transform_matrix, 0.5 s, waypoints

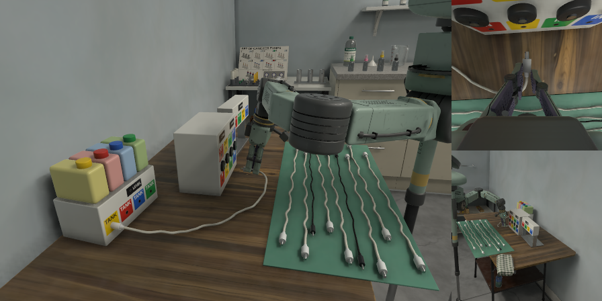R 599 -240 817, 19 -9 -98, -40 -92 0, 14. Base. Camera 759 629 1229, -8 -92 -37, -99 10 -4
matrix: 0.897 -0.398 0.191 0.599 -0.389 -0.917 -0.087 -0.240 0.210 0.004 -0.978 0.817; gripper: 0.014
base: 0.000 0.000 0.000

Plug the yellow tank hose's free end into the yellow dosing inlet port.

matrix: 0.924 -0.333 0.188 0.626 -0.325 -0.943 -0.074 -0.250 0.202 0.007 -0.979 0.804; gripper: 0.000
